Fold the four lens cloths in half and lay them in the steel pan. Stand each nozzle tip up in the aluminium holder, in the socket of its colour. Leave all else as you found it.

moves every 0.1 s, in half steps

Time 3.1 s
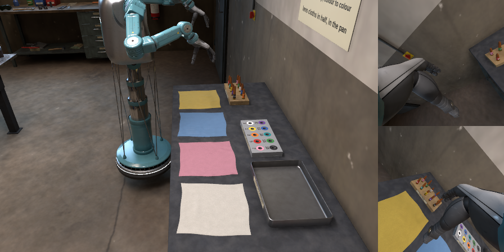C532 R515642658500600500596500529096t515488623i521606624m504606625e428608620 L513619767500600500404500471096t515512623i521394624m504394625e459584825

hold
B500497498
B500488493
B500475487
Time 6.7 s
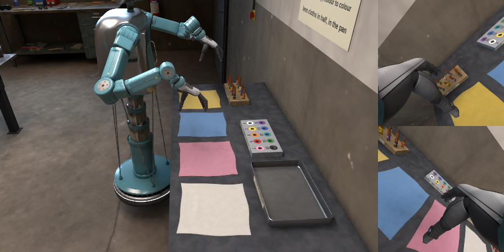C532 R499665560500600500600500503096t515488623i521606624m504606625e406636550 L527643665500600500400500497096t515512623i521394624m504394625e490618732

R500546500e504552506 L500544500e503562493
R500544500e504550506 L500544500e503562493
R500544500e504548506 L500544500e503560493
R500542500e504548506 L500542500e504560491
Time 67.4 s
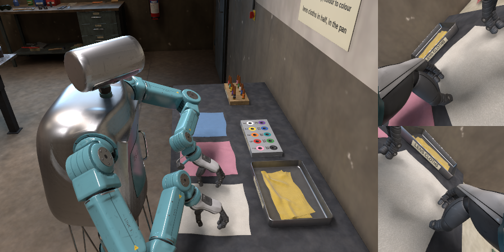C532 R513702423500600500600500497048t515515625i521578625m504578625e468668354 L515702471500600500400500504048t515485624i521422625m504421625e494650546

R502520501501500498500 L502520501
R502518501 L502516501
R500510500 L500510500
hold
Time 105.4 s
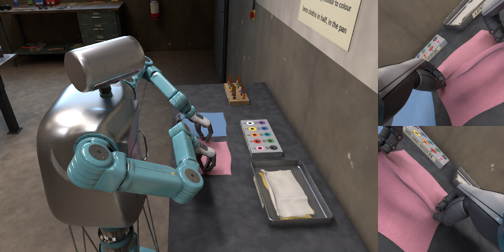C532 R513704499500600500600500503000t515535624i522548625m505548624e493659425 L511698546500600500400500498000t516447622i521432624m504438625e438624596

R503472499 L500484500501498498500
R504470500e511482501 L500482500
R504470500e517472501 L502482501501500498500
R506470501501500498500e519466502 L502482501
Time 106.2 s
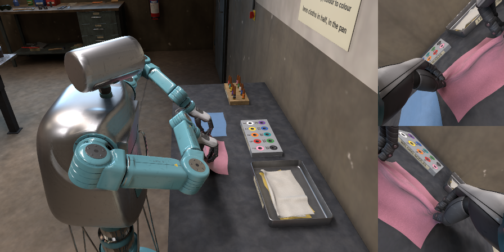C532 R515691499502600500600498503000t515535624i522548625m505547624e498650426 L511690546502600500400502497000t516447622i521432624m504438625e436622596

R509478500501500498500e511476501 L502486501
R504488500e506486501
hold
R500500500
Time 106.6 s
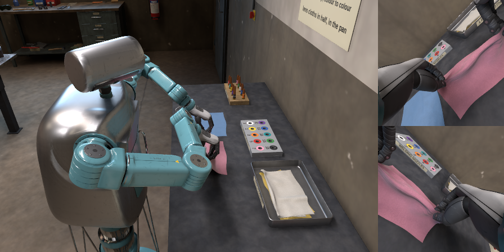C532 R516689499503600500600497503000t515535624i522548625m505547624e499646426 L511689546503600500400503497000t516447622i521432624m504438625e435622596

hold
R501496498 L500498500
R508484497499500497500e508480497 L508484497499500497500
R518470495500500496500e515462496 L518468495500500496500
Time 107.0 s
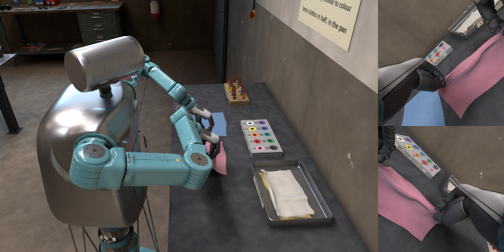C532 R518686499504600500600496503000t515535624i522548625m505547624e500645425 L512686546504600500400504497000t516447622i521432624m504438625e435622596

R522464495500500496500e516460494 L523462493
R523462493500500496500e515462492 L523462493500500496500
R523460493500500496500e515456492 L523462493500500496500
R524460491500500496500e513460491 L521462492500500496500
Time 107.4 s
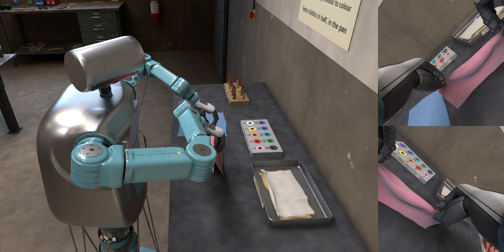C532 R523678497508600500600492503000t515535624i522548625m505547624e503636424 L518678544507600500400507497000t516447622i521432624m504438625e438621596

R526464488500500496500e511470485 L524462487500500496500
R526468481502500496500e513468477 L526466483500500496500
R527470475500500496500e515460474 L527470475501500494500
R526470473500500496500e513466473 L528470473
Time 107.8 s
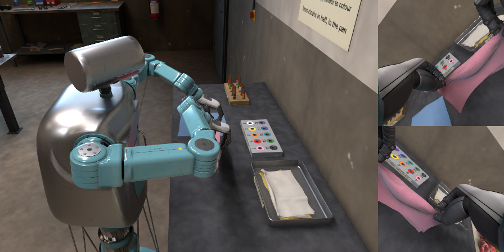C532 R528671493511599500599489503000t515535624i522548625m505547624e506628420 L523671540511599500401511497000t516447622i521432624m504438625e443622595

R527470471500500496500e510476469 L529470472500500496500
R529468472500500496500 L529470472501500494500
R530468470501500494500 L528468469501500494500
R530470470501500494500 L528468469500500496500
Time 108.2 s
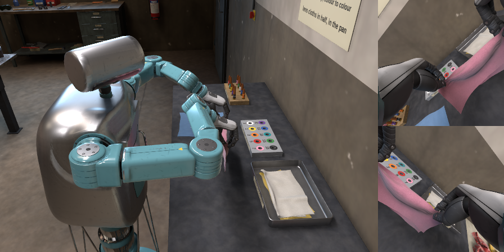C532 R535664486515599501599485503000t515535624i522548625m505547624e508624413 L529664534515599500401515497000t516447622i521432624m504438625e453624593

R531470468500500496500 L531470468500500496500
R531472466500500496500 L532474464501500494500
R532482460500502496500 L532482460501500494500
R532490455500502496500 L532490455500500496500
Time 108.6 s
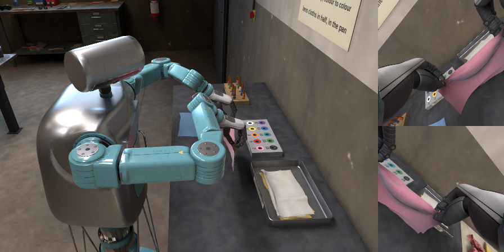C532 R541659478518598500598482503000t515535624i522548625m505547624e509621405 L536659526518598500402518497000t517447622i521432624m504438625e463625588

R533494454500500496500e502492453 L535494454500500496500
R536494453500500496500e501492452 L534494452500500496500
R536494453500500496500e499496451 L534494452502500496500
R534494452500500496500e497498454 L534494452500500496500
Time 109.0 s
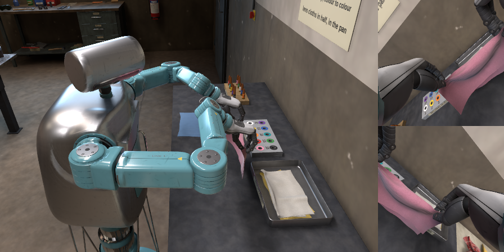C532 R549658468522598500598478503000t515535624i522548625m505547624e509620395 L543658515521598501402521497000t517447622i521432624m504438625e475627581

R534494452500500496500e495506454 L534494452501500494500
R535494450500500496500e493510453 L534494452
R535496450 L534494452500500496500
R536494453500500496500 L536496453500500496500e539496459
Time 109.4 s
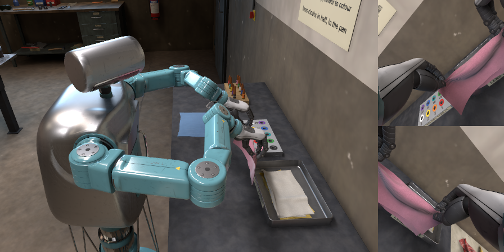C532 R556657457524597500597476503000t515535624i522548625m505547624e508621385 L551657505524597501403524497000t517447622i521432624m504438625e485628572

R537496458501500494500 L538496456501500494500
R540498461 L542496462501500494500
R547500467500500496500 L546500468501500494500
R550500473501500494500 L549502472499500493500
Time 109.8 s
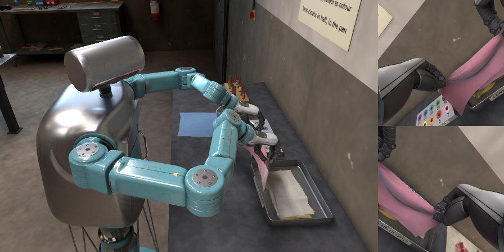C532 R566656450528596500596472503000t515535624i522548625m505547624e506622379 L560656497528596502404528497000t517447622i521432624m504438625e492628563

R549502475501500494500 L549502475
R548502474501500494500 L549502476500500496500
R549502475501500494500 L549500476501500494500
R549502476501500494500e498498495 L547502476501500494500
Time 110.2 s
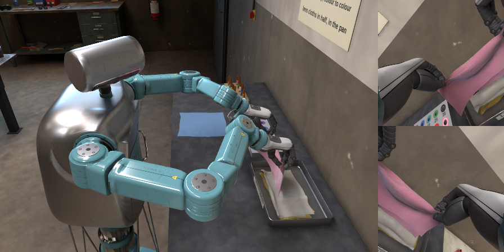C532 R576657444532595501595468503000t515535624i522548625m505547624e505623377 L571657491531595501405531497000t517447622i521432624m504438625e497629555

R546502477501500494500 L547502476499500493500
R544500477501500494500 L544502477499500493500
R543504478500500496500 L543504478501502494500
R544504481500500496500 L543506483501502494500e514496469
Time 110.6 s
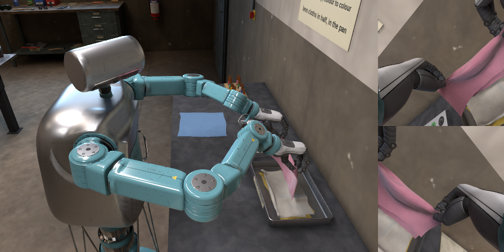C532 R586657439535594501594465503000t515535624i522548625m505547624e505623376 L581657486535594501406535498000t517447622i521432624m504438625e500629547

R544510490501500494500 L544512492501500494500
R543516498501500494500 L543516498
R541520502500500496500 L541518502498500495500
R541520502500500496500 L541518502499500493500
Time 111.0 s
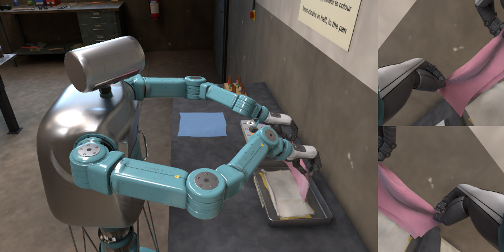C532 R596661438538592501592462503000t515535624i522548625m505547624e506626380 L590661486538592501408538497000t517447622i521432624m504438625e502630542

R541520502501500494500 L541520502
R539520503501500494500e506506529 L539520501500500496500
R539518501500500496500 L539518501501500494500
R537514502500500496500 L536516504501500494500
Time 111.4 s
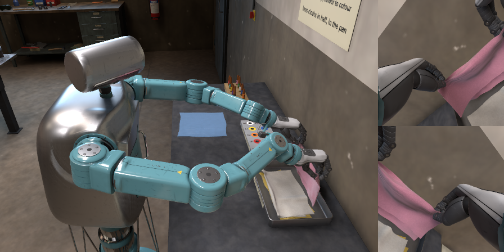C532 R604664439541591501591459503000t515535624i522548625m505547624e508627387 L599665486541591502409542497000t517447622i521432624m504438625e503632536

R522512501 L522510501
hold
R501498498501500498500 L500500500
L500500500
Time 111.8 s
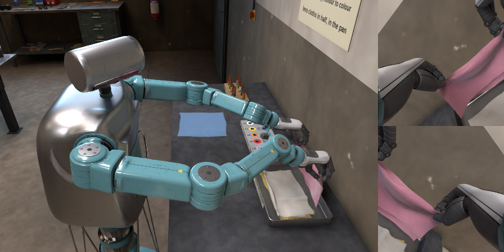C532 R606665439542591501591458503000t515535624i522548625m505547624e508628390 L601665486542591501409542497000t517447622i521432624m504438625e503633534

hold
hold
hold
hold
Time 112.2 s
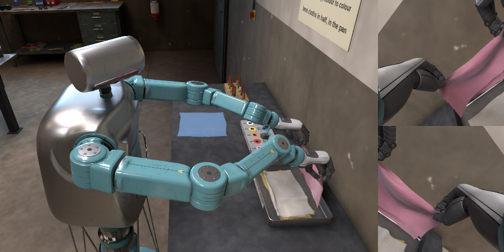C532 R606665439542591501591458503000t515535624i522548625m505547624e508628389 L601665486542591501409542497000t517447622i521432624m504438625e503633534

hold
hold
hold
hold
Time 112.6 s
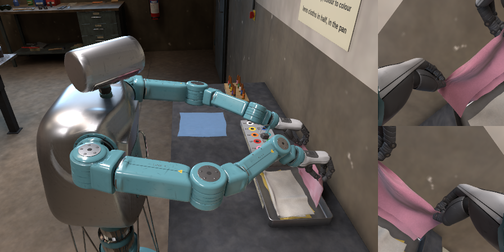C532 R606665439542591501591458503000t515535624i522548625m505547624e508628389 L601665486542591501409542497000t517447622i521432624m504438625e503633534

hold
hold
hold
hold
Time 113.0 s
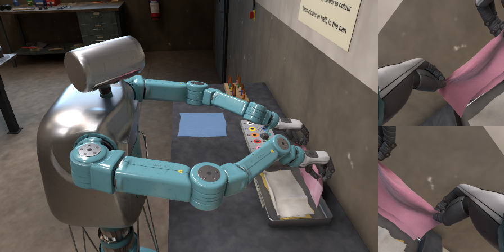C532 R606665439542591501591458503000t515535624i522548625m505547624e508628389 L601665486542591501409542497000t517447622i521432624m504438625e503633534

hold
hold
hold
R499512502 L500512500
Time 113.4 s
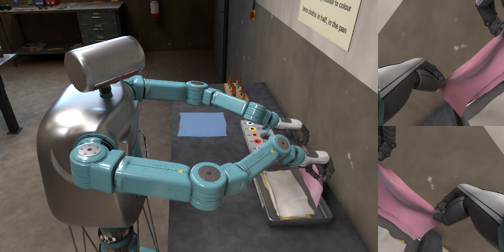C532 R606666439542591501591458503000t515535624i522548625m505547624e508628389 L601666486542591502409542497000t517447622i521432624m504438625e503633534

R499524502 L500526500
R500532500501500498500 L503532499
R498532499 L503532499499500497500
R497530501499500497500 L500532500
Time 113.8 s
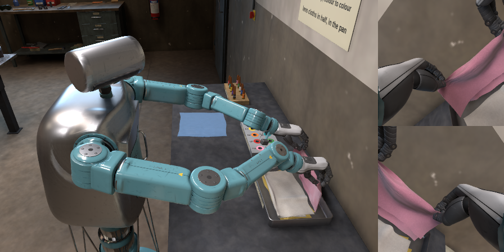C532 R606672439543590502590457503000t515535624i522548625m505547624e507632390 L601673486543590501410543497000t517447622i521432624m504438625e503636533

R496530500 L497532501e498510499
R487528500 L489524499
R478524499 L476518500
R472520498 L467514500
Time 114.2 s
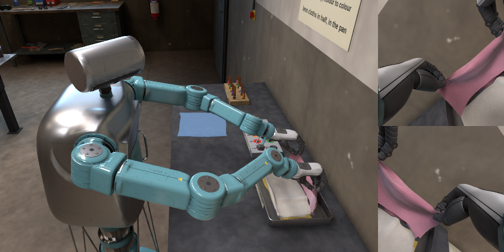C532 R603678439544590501590456503000t515535624i522548625m505547624e506635388 L598677486543590501410543497000t517447622i521432624m504438625e502639535

R470518499 L465514499
R468520498501500503500e493506477 L465516499
R470522499500500504500e494504480 L466518497500500504500
R470520499500500504500e495506482 L468518498499500506500
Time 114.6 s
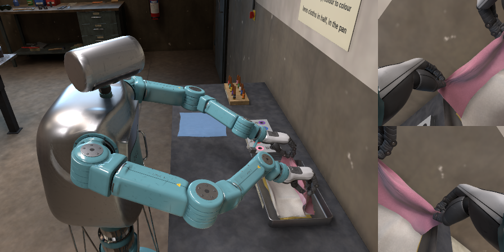C532 R596682439542591501591458503000t515535624i522548625m505547624e505637383 L590681486542591501409542497000t517447622i521432624m504438625e500641540

R468522498499500506500 L466522497500500509500
R470520497499500511500 L469522501499500511500
R471524500500500513500 L471524500500500513500
R473524501499500515500 L474526499499500515500
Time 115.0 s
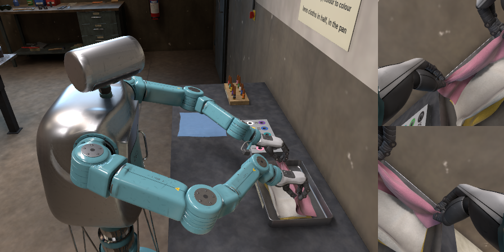C532 R589687438535594501593465503000t515535624i522548625m505547624e504639380 L583686486535594501406535497000t517447622i521432624m504438625e498643542

R474524499499500517500 L475526497499500515500
R477522498499500515500 L474524499499500515500
R477522498499500515500 L476524500499500515500
R478522499499500515500 L478524501499500515500e501498503
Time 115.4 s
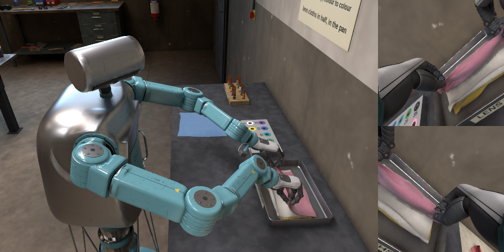C532 R584692438524597501597476503000t515535624i522548625m505547624e503639379 L578692485524597501403524497000t517447622i521432624m504438625e498645543

R480520500499500515500 L478522499500500513500e501496503
R480520500499500513500 L478520499499500513500
R480520500499500513500 L478520499499500513500
R480522500500500513500 L478522499500500513500
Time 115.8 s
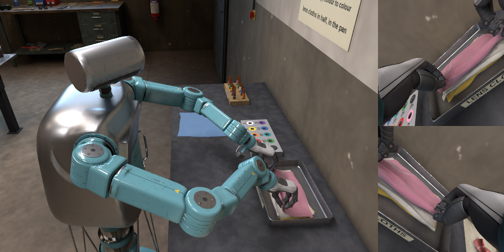C532 R579696438515599500599485503000t515535624i522548625m505547624e503640379 L573696485515599500401515497000t517447622i521432624m504438625e498645544

R482520500499500511500 L481520498501500512500
R489512499499500506500 L489512499499500506500
hold
R500500500
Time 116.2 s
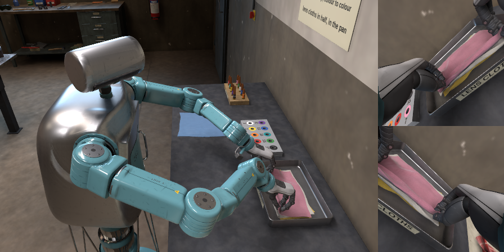C532 R577699438511599500599489503000t515535624i522548625m505547624e503641379 L571698485511599500401511497000t517447622i521432624m504438625e497645544

hold
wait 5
R491500500e500494496 L495500502
R483500499500500496500e497496488 L488500501
R481500498 L487500500
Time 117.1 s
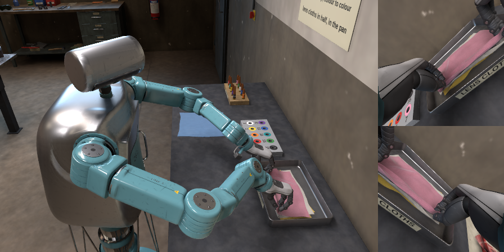C532 R575699438513599500599487503000t515535624i522548625m505547624e503640378 L569698485511599500401511497000t517447622i521432624m504438625e497645544

R480504500500500496500 L487502499
R487502499 L493502501
R496500500
hold
hold
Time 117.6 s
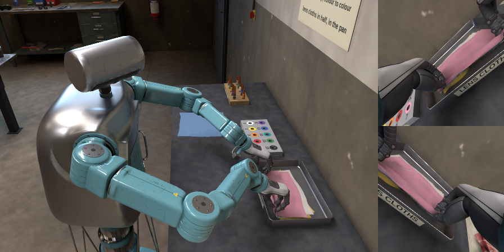C532 R573699438514599500599486503000t515535624i522548625m505547624e502641376 L568698485511599500401511497000t517447622i521432624m504438625e496646545

R500500500
hold
Rt501507498i499498499m500502500 Lt499504501m500501500
Rt500501500i499507501m499509501 Lt499516503i500502501m500498501
Rt500497500i500513501m500512500 Lt499521502i500503501m500497501
Rt500496501i500514501m500512501 Lt499519501
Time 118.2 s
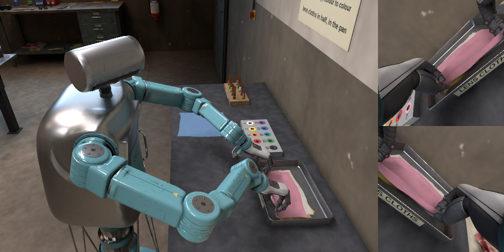C532 R573699438514599500599486503004t515535624i521553625m504555625e502641376 L568698485511599500401511497009t516459624i521433625m504437625e496646545

Ri500510500 Lt499513500
Rt500498500i500504499
hold
Lt500505501
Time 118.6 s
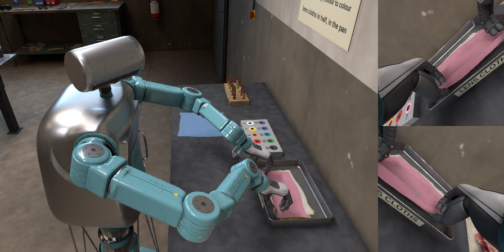C532 R573699438514599500599486503016t515531624i521563625m504562625e502641376 L568698485511599500401511497019t515468624i521435625m504435626e496646545

R498498499i500500501 L500500500
Lt500506501
Lt500506501
L498500499
Lt500506501
Lt500506501
R497498501 L498498499t500507501
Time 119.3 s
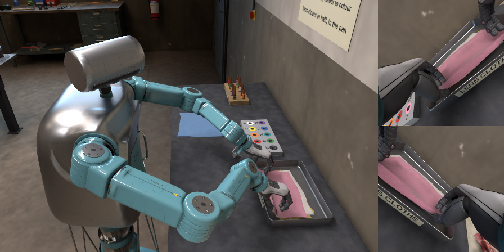C532 R573699438514599500599486503016t515531624i521563626m504562626e502641376 L568698485511599500401511497020t515470624i521435625m504435626e497646545

R493488501500500504500 L496488498501500503500
R487476499501500507500 L494476499500500504500
R481468498499500506500 L489468499500500504500
R477468498499500506500 L487464500
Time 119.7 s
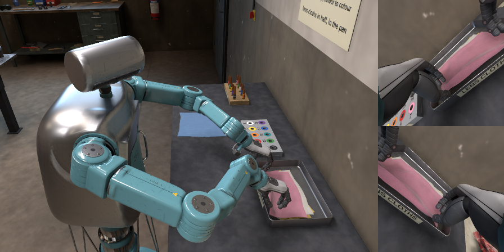C532 R570695437510599500599490503016t515531624i521563626m504562626e502638374 L567694485508600500400508497026t515475625i521435625m504435626e497644546

R476466500499500506500 L485464499499500502500t500499500
R476464500500500504500 L483466499t500496500
R478464499 L483466499
R480464500499500502500e501476489 L482466500e504478511
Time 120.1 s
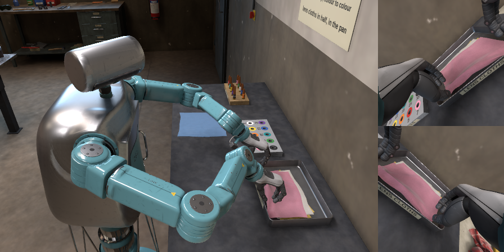C532 R565687437508600500600492503016t515531624i521563626m504562626e502635371 L563686485508600500400508497023t515473625i521435625m504435626e497641548

R482466500 L482470500501500503500e502480510
R485470499 L485474499
R491484500 L492484498
R498494499 L498494499
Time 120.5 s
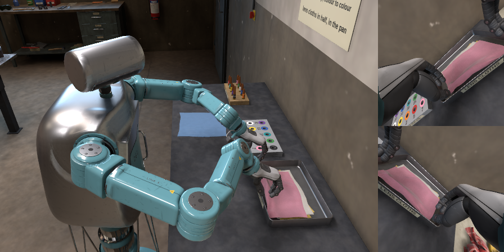C532 R561681437507600500600493503016t515531624i521563626m504562626e502631370 L560681485507600500400507497023t515472625i521435625m504435626e497638549

hold
hold
hold
B500505500
B500513500
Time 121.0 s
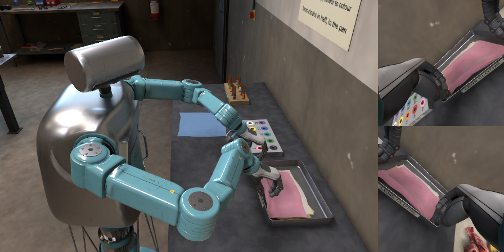C532 R561681438507600500600493503016t515531624i521563626m504562626e502631371 L560681485507600500400507497023t515472625i521435625m504435626e498638550

B500521500
B500530500
B500538499
B500545499
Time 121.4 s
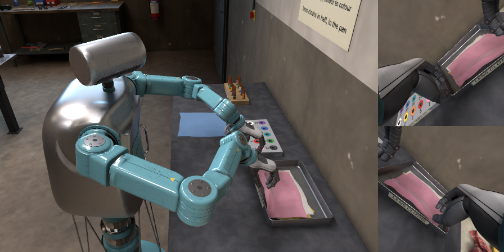C532 R561681450507600500600493503016t515531624i521563626m504562626e501631383 L560681498507600500400507497023t515472625i521435625m504435626e497638562

B500552500
B500557500
B500561499
B499564499
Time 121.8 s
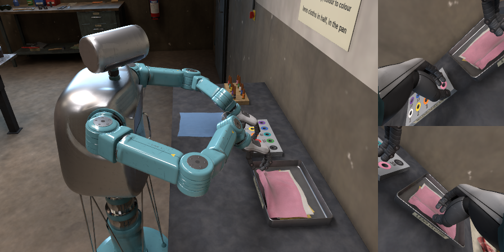C532 R560681475507600500600493503016t515531624i521563626m504562626e500631408 L559681523507600500400507497023t515472625i521435625m504435626e497638587

B499567499
B500568499
B500567500
B500566500
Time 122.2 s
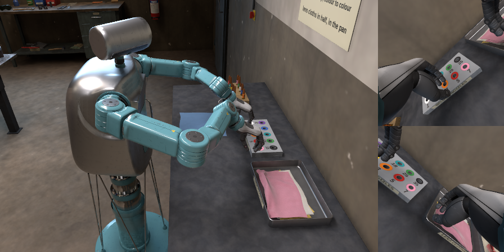C532 R559681505507600500600493502016t515531624i521563626m504562626e499631438 L558681553507600500400507497023t515472625i521435625m504435626e496638617

B500564499
B500560499
R500500500 B500555500
B500550500
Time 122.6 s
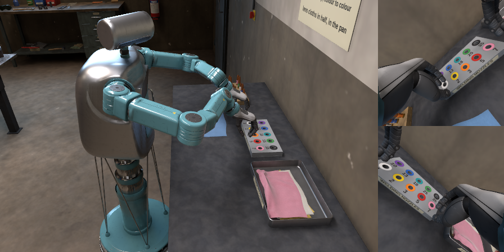C532 R559681532507600500600493502016t515531624i521563626m504562626e499631465 L558681580507600500400507497023t515472625i521435625m504435626e495638644

B500544499
B500536499
B500528500
B500520500
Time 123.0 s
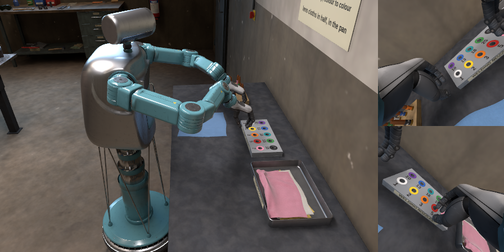C532 R558681549507600500600493502016t515531624i521563626m504562626e498631482 L557681597507600500400507498022t515472625i521435625m504435626e495638661

B500511500
hold
hold
hold
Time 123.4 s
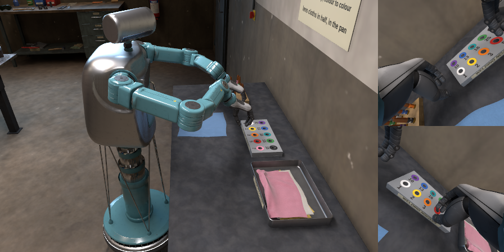C532 R558681551507600500600493502016t515531624i521563626m504562626e498631484 L557681599507600500400507498022t515472625i521435625m504435626e495638664

hold
hold
hold
hold
